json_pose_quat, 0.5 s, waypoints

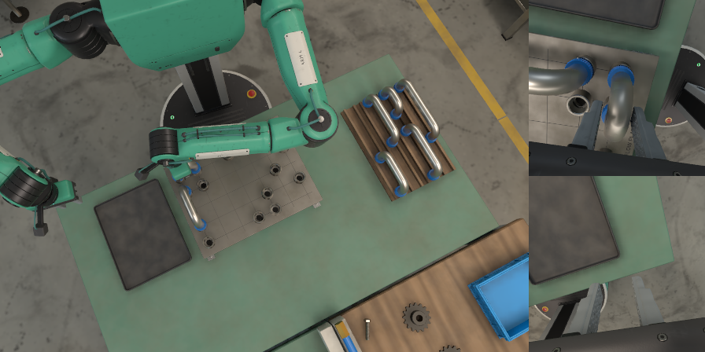R 432 -443 1037, -1 0 -100, 0 -100 0, 35. L 421 -126 1002, -1 0 -100, -99 -15 1, 34. Base. Camera 771 20 2081, -23 6 -97, 30 95 -1
{"right": {"position": [0.432, -0.443, 1.037], "rotation": [0.001, 1.000, -0.002, -0.007], "gripper": 0.035}, "left": {"position": [0.421, -0.126, 1.002], "rotation": [0.004, 0.758, -0.652, -0.002], "gripper": 0.034}, "base": [0.000, 0.000, 0.000]}

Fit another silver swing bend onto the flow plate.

{"right": {"position": [0.432, -0.442, 1.037]}, "left": {"position": [0.421, -0.126, 1.021], "gripper": 0.035}}
